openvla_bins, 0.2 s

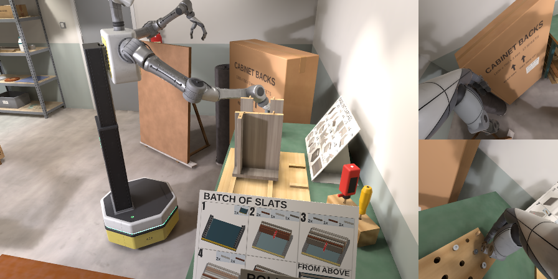R 363 -88 1717, 3 89 45, 99 -7 8, 0, tips 17 41 134, 17 60 135, 7 48 70, -11 45 62. L -87 -757 2207, -13 91 39, -96 -2 -28, 67, tips 12 -9 134, 25 -93 135, 7 -93 136, -12 -93 132. Base. Camera 1509, -3 -89 -45

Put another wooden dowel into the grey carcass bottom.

128 115 121 128 128 128 0 128 128 128 128 128 128 128 128 128 128 128 128 128 128 128 128 128 128 166 128 128 128 128 128 128 128 128 128 128 128 128 128 128 128
